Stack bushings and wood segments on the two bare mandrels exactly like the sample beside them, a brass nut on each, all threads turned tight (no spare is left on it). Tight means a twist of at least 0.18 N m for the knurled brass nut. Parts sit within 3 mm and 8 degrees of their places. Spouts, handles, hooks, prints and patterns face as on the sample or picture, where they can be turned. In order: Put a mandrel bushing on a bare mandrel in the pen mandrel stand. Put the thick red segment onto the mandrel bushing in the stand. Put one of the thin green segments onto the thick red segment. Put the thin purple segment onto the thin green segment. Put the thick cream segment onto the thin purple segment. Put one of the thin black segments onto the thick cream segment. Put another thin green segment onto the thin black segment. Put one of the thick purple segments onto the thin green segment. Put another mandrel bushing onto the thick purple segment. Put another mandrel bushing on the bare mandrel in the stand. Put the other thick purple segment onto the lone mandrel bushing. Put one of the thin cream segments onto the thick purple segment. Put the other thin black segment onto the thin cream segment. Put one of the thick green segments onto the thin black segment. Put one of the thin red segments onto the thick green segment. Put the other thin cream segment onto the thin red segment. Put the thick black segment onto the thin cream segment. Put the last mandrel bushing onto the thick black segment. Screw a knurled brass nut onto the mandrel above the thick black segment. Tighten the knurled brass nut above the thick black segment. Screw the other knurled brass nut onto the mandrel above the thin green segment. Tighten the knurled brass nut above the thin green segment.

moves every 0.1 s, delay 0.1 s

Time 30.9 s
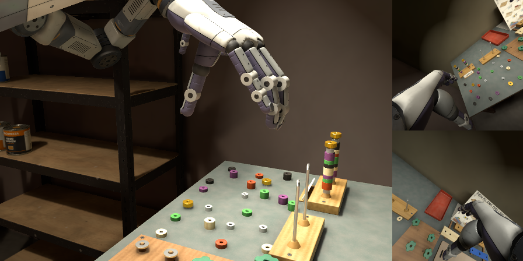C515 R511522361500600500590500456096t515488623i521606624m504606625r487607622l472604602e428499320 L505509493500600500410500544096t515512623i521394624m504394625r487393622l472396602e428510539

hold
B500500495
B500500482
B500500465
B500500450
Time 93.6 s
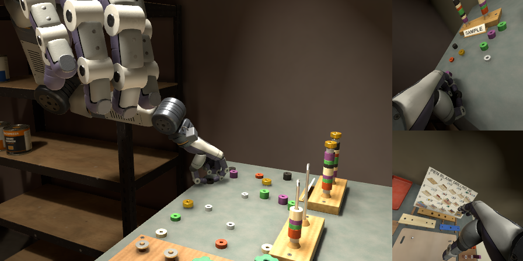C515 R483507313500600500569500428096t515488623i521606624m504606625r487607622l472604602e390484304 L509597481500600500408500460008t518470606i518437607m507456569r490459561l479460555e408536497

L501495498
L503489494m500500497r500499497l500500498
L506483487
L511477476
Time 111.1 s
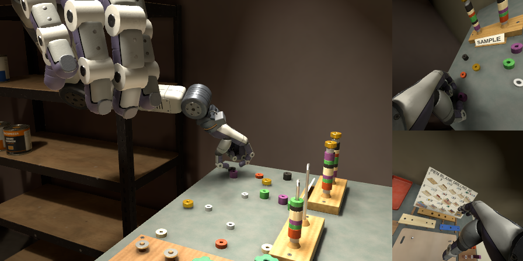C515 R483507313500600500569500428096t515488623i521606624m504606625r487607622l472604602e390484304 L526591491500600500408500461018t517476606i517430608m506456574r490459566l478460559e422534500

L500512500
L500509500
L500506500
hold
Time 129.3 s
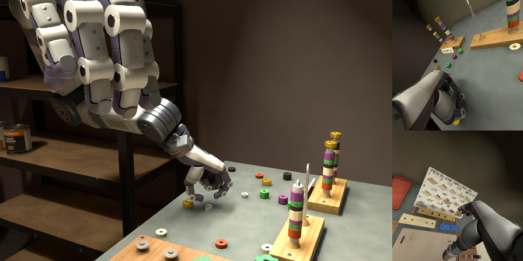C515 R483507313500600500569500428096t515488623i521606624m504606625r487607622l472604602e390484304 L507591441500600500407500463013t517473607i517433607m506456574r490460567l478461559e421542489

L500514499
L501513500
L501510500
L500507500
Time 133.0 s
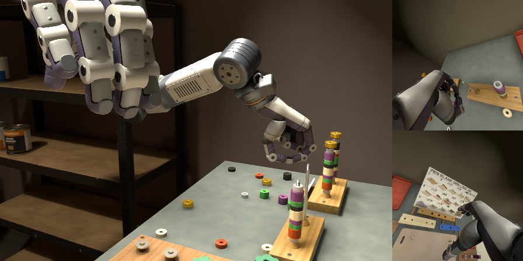C515 R483507313500600500569500428096t515488623i521606624m504606625r487607622l472604602e391484304 L547560419499600500402499481004t518467606i518440608m507455563r490457556l478459551e463536470

L518494491
L508497496
hold
hold
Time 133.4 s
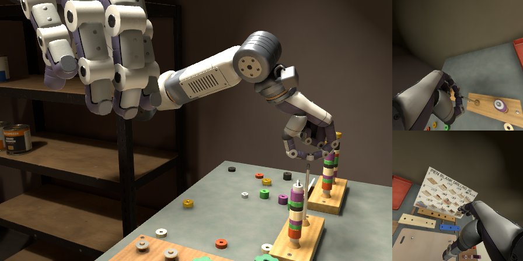C515 R483507313500600500569500428096t515488623i521606624m504606625r487607622l472604602e391484304 L554558416500600500401500483004t518467606i518440608m507455563r490457556l478459551e469533464

hold
L500503500
L499506500
L499507501
L499506501
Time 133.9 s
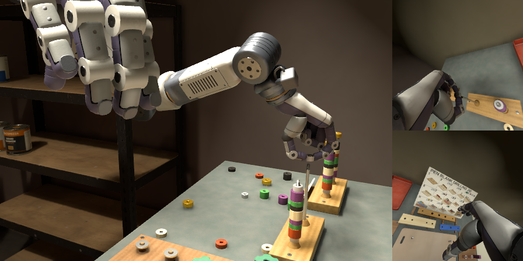C515 R483507313500600500569500428096t515488623i521606624m504606625r487607622l472604602e390484304 L554558416500600499402500483004t518467606i518440608m507455563r490457556l478459551e469534464

L500505500
L500505500
L500508500t500497499i501506497
L500511500
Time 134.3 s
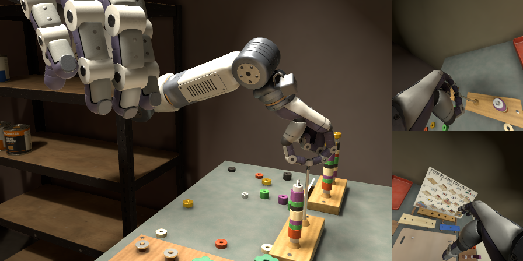C515 R483507313500600500569500428096t515488623i521606624m504606625r487607622l472604602e390484304 L554561416500600499402500483004t518467606i518440608m507455563r490457556l478459551e468534464

L500515500495500499500
L500517500490500498500
L499522501485501497500
L499524501482501497500
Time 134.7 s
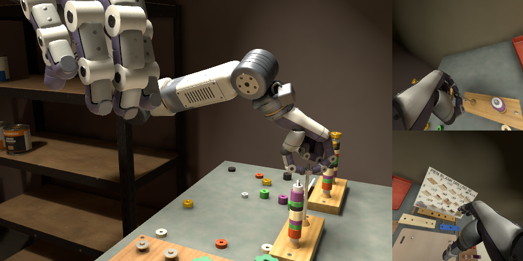C515 R483507313500600500569500428096t515488623i521606624m504606625r487607622l472604602e390484304 L554566416501600493402500483004t518467606i519441608m507455563r490457556l478459551e465536465

L499526501481500497500
L500525501482499497500e480509509
L500530500488499497500
L500534500494500498500
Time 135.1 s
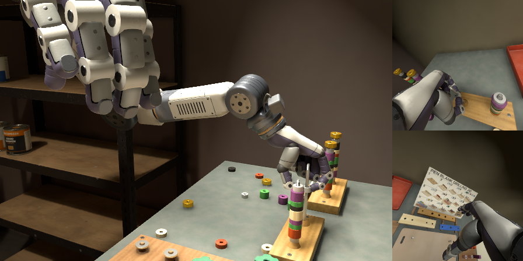C515 R483507314500600500569500428096t515488623i521606624m504606625r487607622l472604602e390484304 L554576415505595470401500483004t518467606i519441608m507455563r490457556l478459551e456540469

L499532500
L499526500
L500515500500500500500
L500506500
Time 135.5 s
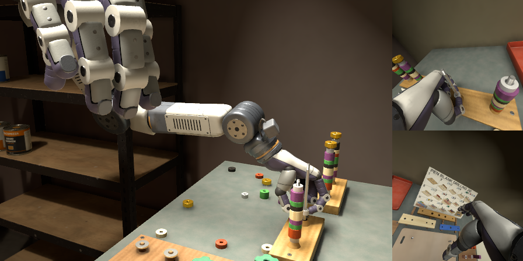C515 R483507313500600500569500428096t515488623i521606624m504606625r487607622l472604602e390484304 L554587415506593465401500483004t518467606i519441608m507455563r490457556l478459551e453542468

hold
hold
hold
Lt500498499i500503498
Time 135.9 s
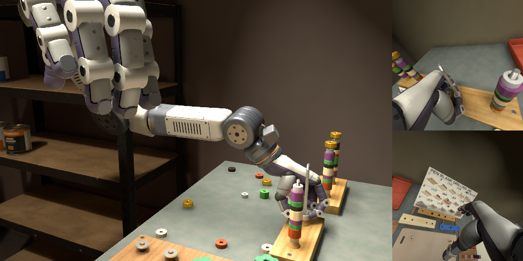C515 R483507313500600500569500428096t515488623i521606624m504606625r487607622l472604602e390484304 L554589415506593465401500483004t518467606i519441608m507455563r490457556l478459551e453543468

Lt501500500i500501500
Lt500502500i500498500
Lt500505500i500496500
Lt498508499i499490500m500501503r500501502l500501501
